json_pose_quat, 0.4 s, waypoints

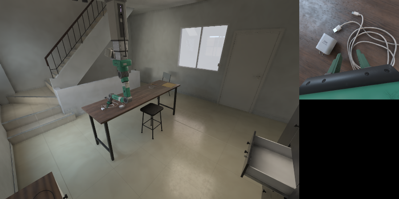R 338 133 882, 33 27 -90, 63 -78 0, 45. Base. Camera -1392 977 1864, 62 -66 -43, -73 -68 -1
{"arm": {"position": [0.338, 0.133, 0.882], "rotation": [0.074, -0.920, -0.325, -0.207], "gripper": 0.045}, "base": [0.000, 0.000, 0.000]}

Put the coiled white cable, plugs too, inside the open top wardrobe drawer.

{"arm": {"position": [0.338, 0.132, 0.871], "rotation": [0.074, -0.919, -0.325, -0.209]}}
